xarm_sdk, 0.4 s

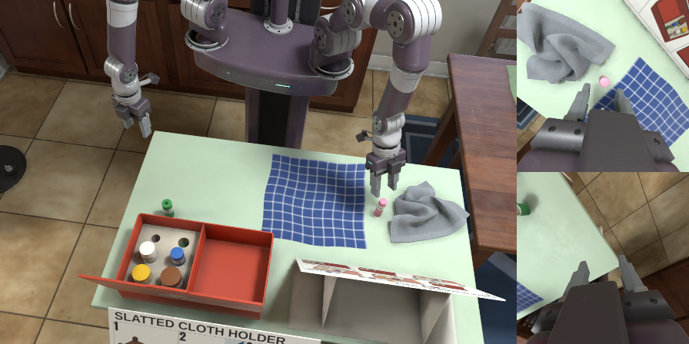R 346 -308 149, 0 0 -100, -26 -97 0, 56. L 317 415 111, 25 22 -94, 66 -75 0, 46. Base. Camera 1094 244 1155, -57 -14 -81, -28 96 3
right.set_servo_cartesian([345.6, -307.8, 148.7, -179.9, -0.1, -15.2])
right.set_gripper_position(505)
left.set_servo_cartesian([317.4, 415.0, 111.1, 180.0, -19.5, 41.5])
left.set_gripper_position(416)
base.move(0.0, 0.0, 0.0)

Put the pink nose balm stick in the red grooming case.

right.set_servo_cartesian([346.2, -307.5, 148.6, -180.0, -0.1, -15.2])
left.set_servo_cartesian([333.9, 425.3, 68.3, 180.0, -19.4, 41.0])
